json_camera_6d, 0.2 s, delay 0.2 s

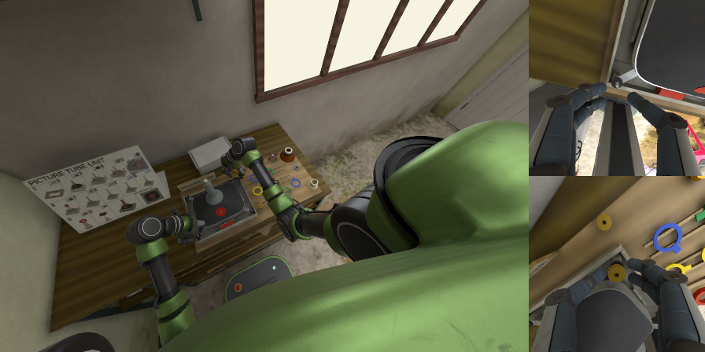R -149 -4 888, 0 52 85, 100 5 -3, 30, tips 0 -24 145, 12 23 147, -12 23 147. L -281 235 712, 0 53 85, 80 -51 31, 29, tips 0 23 146, 12 -22 146, -12 -22 146. Base. Camera 1640, 0 -52 -85
{"right": {"position": [-0.149, -0.004, 0.888], "rotation": [0.062, -0.850, 0.524, 0.998, 0.054, -0.030], "gripper": 0.030, "thumb": [0.000, -0.024, 0.145], "index": [0.012, 0.023, 0.147], "middle": [-0.012, 0.023, 0.147]}, "left": {"position": [-0.281, 0.235, 0.712], "rotation": [-0.595, -0.681, 0.426, 0.804, -0.506, 0.314], "gripper": 0.029, "thumb": [0.000, 0.023, 0.146], "index": [0.012, -0.022, 0.146], "middle": [-0.012, -0.022, 0.146]}, "base": [0.000, 0.000, 0.000]}

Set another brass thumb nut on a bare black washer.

{"right": {"position": [-0.146, -0.017, 0.872], "rotation": [0.071, -0.849, 0.524, 0.998, 0.061, -0.035], "gripper": 0.030, "thumb": [0.000, -0.024, 0.145], "index": [0.012, 0.023, 0.147], "middle": [-0.012, 0.023, 0.147]}, "left": {"position": [-0.280, 0.235, 0.712], "rotation": [-0.595, -0.681, 0.426, 0.804, -0.506, 0.314], "gripper": 0.028, "thumb": [0.000, 0.023, 0.146], "index": [0.012, -0.023, 0.147], "middle": [-0.012, -0.023, 0.147]}, "base": [0.000, 0.000, 0.000]}
